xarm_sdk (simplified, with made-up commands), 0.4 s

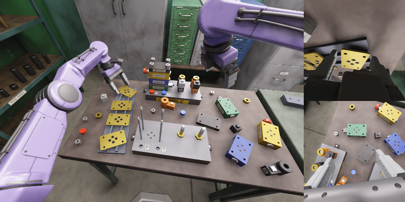R 513 -197 245, 20 -41 -89, -90 -44 0, 94. L 647 218 38, -21 -42 -88, 90 -44 0, 78. Base. Camera 129 6 516, 67 5 -74, 8 -100 0
right.set_servo_cartesian([512.7, -197.4, 245.5, -180.0, -27.0, -64.1])
right.set_gripper_position(850)
left.set_servo_cartesian([646.9, 217.8, 37.7, -179.9, 28.2, 63.8])
left.set_gripper_position(705)
base.move(0.0, 0.0, 0.0)

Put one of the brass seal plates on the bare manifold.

right.set_servo_cartesian([512.6, -197.5, 245.5, -179.9, -27.0, -64.1])
left.set_servo_cartesian([647.1, 218.0, 37.0, -179.9, 28.2, 63.9])
left.set_gripper_position(239)
